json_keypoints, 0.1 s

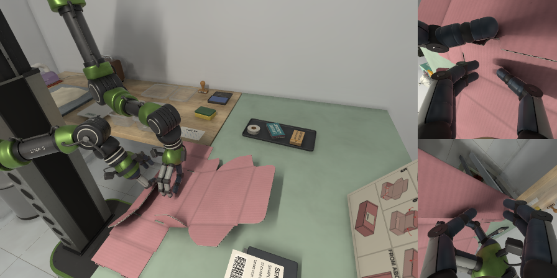R 423 17 59, 13 58 -81, -69 64 34, 46, tips 0 -27 144, 12 35 146, -12 35 146. L 511 -8 33, 9 -57 -82, 7 82 -56, 31, tips 0 25 146, 12 -23 146, -12 -23 146. Base. Camera 818 -402 588, -31 74 -59, 93 36 -4
{"right": {"points": [407.4, -52.5, 156.3, 445.8, -4.5, 48.2, 400.7, 37.6, 70.8], "thumb": [0.0, -27.4, 143.5], "index": [11.5, 35.4, 146.3], "middle": [-11.5, 35.4, 146.3]}, "left": {"points": [499.7, 59.8, 130.8, 512.3, 12.7, 18.3, 508.7, -29.2, 46.9], "thumb": [0.0, 25.2, 145.7], "index": [11.5, -22.8, 146.2], "middle": [-11.5, -22.8, 146.2]}, "base": [0.0, 0.0, 0.000]}

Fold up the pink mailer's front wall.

{"right": {"points": [412.1, -50.9, 150.3, 458.3, -10.1, 37.7, 395.7, 47.7, 69.8], "thumb": [0.0, -52.9, 146.0]}, "left": {"points": [498.1, 61.0, 122.8, 510.0, 20.8, 5.4, 505.8, -35.2, 43.8], "thumb": [0.0, 42.9, 148.3], "index": [11.5, -23.1, 146.0], "middle": [-11.5, -23.1, 146.0]}, "base": [0.2, 0.1, 0.000]}
